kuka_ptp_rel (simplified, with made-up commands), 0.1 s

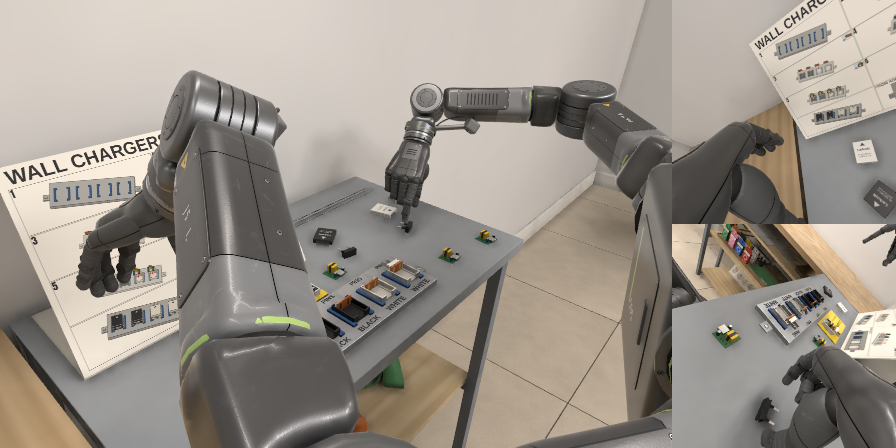R joints 112 68 -110 80 133 -80 -84, 471 -377 53, 0 0 -100, -1 100 0, 37, tips 15 11 125, 15 82 126, 7 43 74, -10 40 66, -21 39 60. L joints 115 50 -85 97 77 -82 48, 567 238 209, 0 0 -100, -100 0 0, 96, tips 15 12 123, 21 -106 124, 4 -106 125, -13 -107 122, -28 -104 102. Torso joints 207. Base. Camera 232 551 525, 36 -80 -48, -91 -42 3

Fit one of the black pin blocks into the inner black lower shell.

R: PTP_REL {A1 -1.53, A2 -0.04, A3 0.06, A4 -0.09, A5 -0.09, A6 0.94, A7 -1.08}
R: GRIP(33.8)
R: SET_thumb({thumb_x 0.0, thumb_y 1.9, thumb_z 0.0})
R: SET_index({index_x 0.0, index_y -2.6, index_z 0.0})
